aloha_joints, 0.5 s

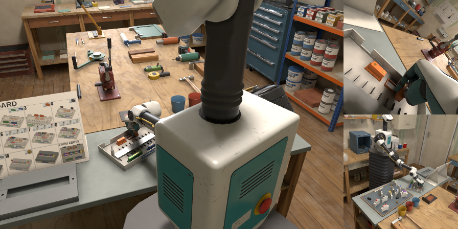R joints 48 0 33 8 -35 -20, 697 -225 23, 18 -8 -98, 96 23 15, 0, tips -6 45 118, 19 40 118, 6 45 62, -10 43 56, -22 42 51. Torso joints 454. Base. Camera -277 308 812, 66 -52 -53, -62 -78 -1
[0.836, 0.008, 0.572, 0.145, -0.609, -0.350, 0.00, -0.006, 0.045, 0.118, 0.019, 0.040, 0.118, 0.006, 0.045, 0.062, -0.010, 0.043, 0.056, -0.022, 0.042, 0.051, 0.454, 0.000, 0.000, 0.000]

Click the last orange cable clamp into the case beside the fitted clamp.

[0.806, 0.009, 0.656, 0.138, -0.672, -0.338, 0.00, 0.017, 0.066, 0.111, 0.021, 0.033, 0.114, 0.006, 0.045, 0.063, -0.010, 0.044, 0.056, -0.021, 0.041, 0.051, 0.454, 0.000, 0.000, 0.000]
